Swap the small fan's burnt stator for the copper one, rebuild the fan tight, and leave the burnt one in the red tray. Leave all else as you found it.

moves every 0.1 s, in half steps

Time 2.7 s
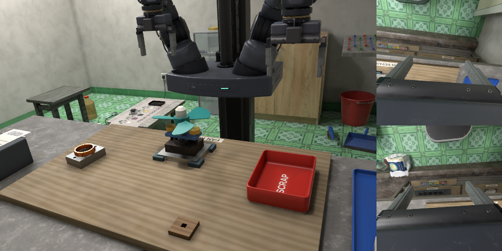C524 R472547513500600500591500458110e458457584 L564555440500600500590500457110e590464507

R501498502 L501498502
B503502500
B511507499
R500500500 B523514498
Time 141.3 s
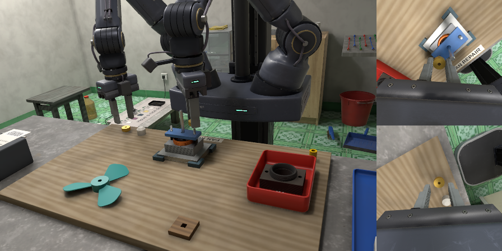C524 R446584461500600500572500569037e442470516 L498573414501600500481500598025e528472474

L503512501
L503504501
L503506501
L503506501
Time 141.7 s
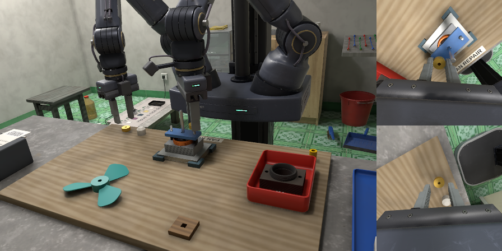C524 R446584461500600500572500569037e442470516 L498574414500600500481500598025e527473473

L503508501
L503508501
L503508501500508500500
L503504501501550502500
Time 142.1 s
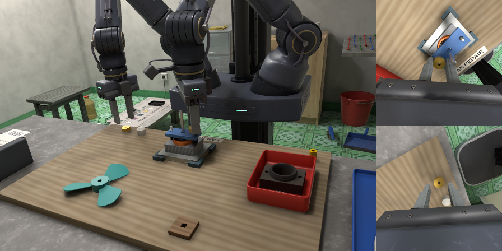C524 R446584461500600500572500569037e442470516 L498576414500600500486500599025e527473473

L503500501502594506500
L503500501501620508500
L503500501501624508500
L503500501499626509500
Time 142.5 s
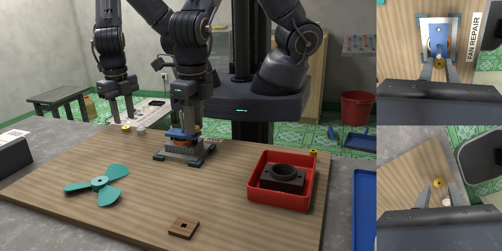C524 R446584461500600500572500569037e442470516 L498576414496600502563501578025e535469464

L503500501497626510500
L503500501495628510500e542490457
L504500501493626509500
L504498501490628508500
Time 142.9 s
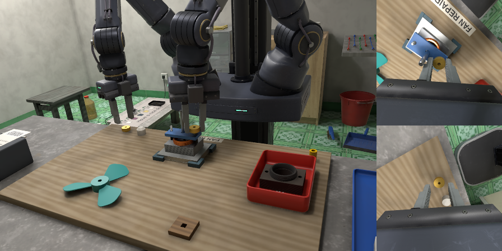C524 R446584461500600500572500569037e442470517 L498576414494600504600506499025e543467455

L504498501490626508500
L504498501492624507500
L504498501492628507500
L504498501494626506500
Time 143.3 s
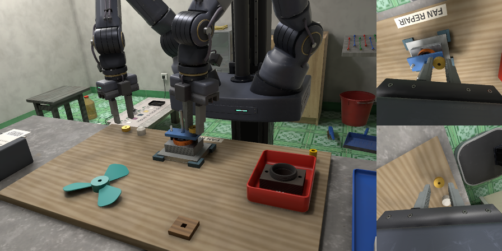C524 R446584461500600500572500569037e442470517 L498576414493600503562507422025e550467448

R503502501 L504498501493626505500
R503514501 L504498501491626503500
R503528501 L504498501491626505500
R502534499 L504498501491624505500
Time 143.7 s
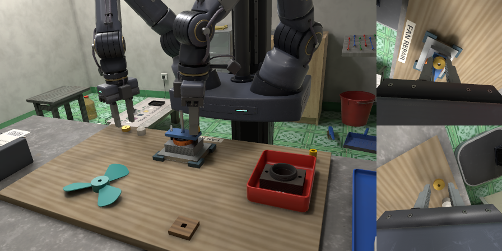C524 R446588461500600500572500569037e441471515 L498576414493600504478502403025e557469440

R502530499 L504500501491626503500e521510471
R503518501 L504500501489624504500
R503508501499500503476 L504500501491618503511
R503504501 L504500501493576505500
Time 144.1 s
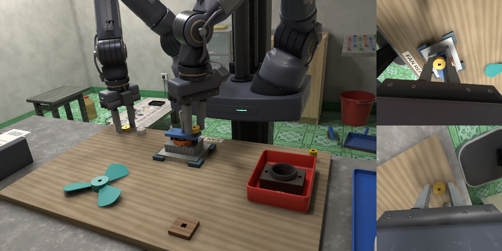C524 R446592461500600500572500569037e439473511 L498576414494600504413497451025e561471434

R503500501500500500500 L504500501497532503500
hold
hold
hold
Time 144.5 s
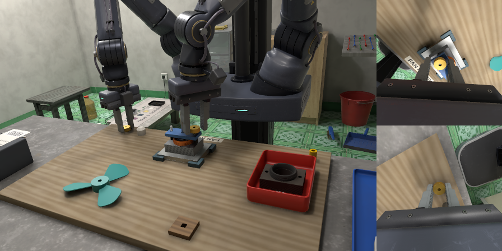C524 R446592461500600500572500569025e439473511 L498576414493600504410495457036e562472433

L501498502
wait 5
L501500502
hold
hold
hold
L501492502504450499500
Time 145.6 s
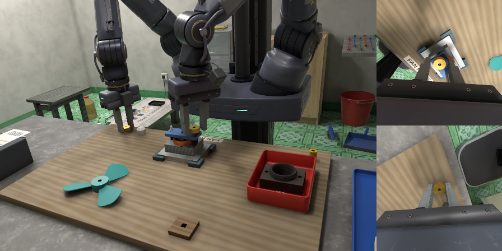C524 R446592461500600500572500569025e439473511 L498576414493600504410495456036e562471433

L501486502508402497500
L503482501507376495500
L503484501509374495500
L506488500509374497500
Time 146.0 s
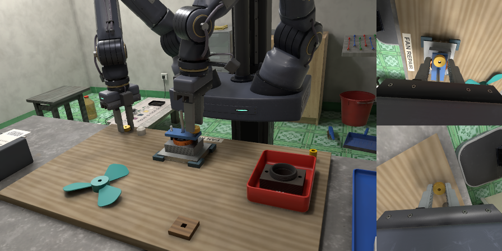C524 R446592461500600500572500569025e439473511 L498574414493600503465501406036e559468439

L509494497509374497500
L509498497509374495500e474490535
L508500497509372495500e469492537
L504498501509374497500e470494534
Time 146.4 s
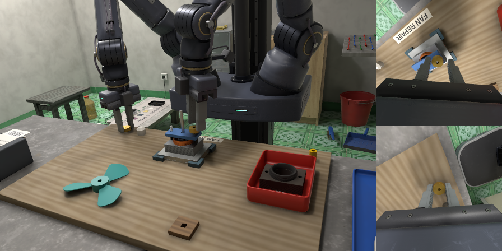C524 R446592461500600500572500569025e439473511 L499573413493600503551506414036e554466446

L504498501509374497500
L503500501509376495500
L501500502509376495500
L499498503509376497500
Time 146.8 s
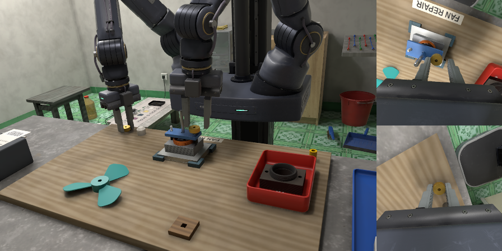C524 R446592461500600500572500569025e439473511 L499573413493600504599507486036e548465453

L497500503509374497500
L495502504509376495500
L494506506509374495500
L498510505507374495500
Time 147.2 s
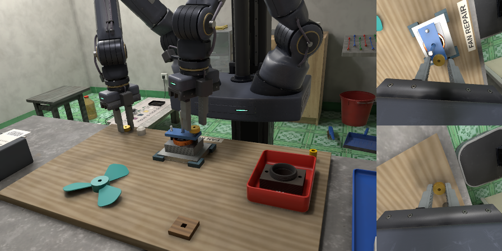C524 R446592461500600500572500569025e439473511 L498574414493600504573502568036e540467460

L501514502508374497500e452520537
L503510501509376497500
L503506501509382497477
L503502501506422498500
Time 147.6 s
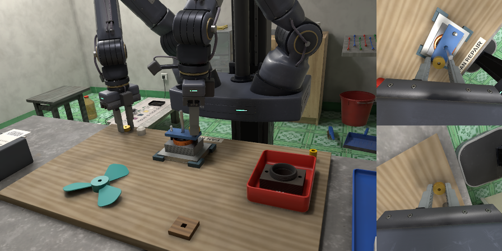C524 R446592461500600500572500569025e439473511 L498576414493600504495496600036e532470468

L503502501500476500500
L503500501496544501500
L503502501492596503500
L503502501492622503500
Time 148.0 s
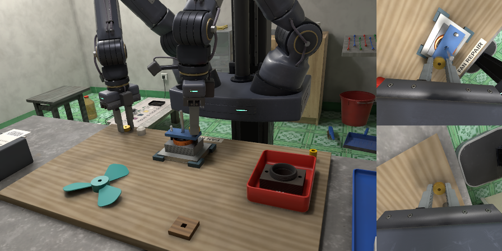C524 R446592461500600500572500569025e439473511 L498576414493600503513498599025e533470466

L503500501491626505500
L503500501491628505500
L503500501491628505500
L503500501489626506500
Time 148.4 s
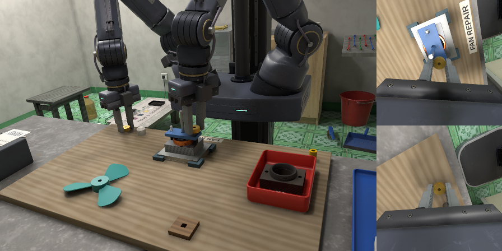C524 R446592461500600500572500569025e439473511 L498576414494600504585503552025e541467457

L503500503489626506500
L503500503490628508500
L503500503492626507500e532500465
L503500503492628507500
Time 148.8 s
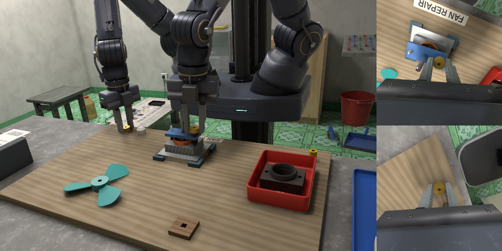C524 R446592461500600500572500569025e439473511 L498576414494600503594507467025e547467450

L503500503492626507500
L503500503492628507500
L503500503494624506500
L503500503493624505500
